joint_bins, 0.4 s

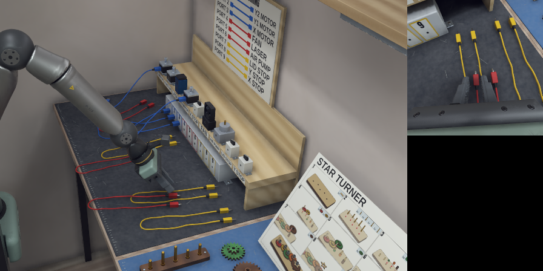R joints 97 21 -4 119 -13 5 17, -67 -548 46, -14 -56 -82, -97 25 -1, 23. Torso joints 434. Camera -1267 -195 1025, 79 -30 -54, -33 -94 4

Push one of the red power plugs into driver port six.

127 133 126 130 126 122 126 53 128
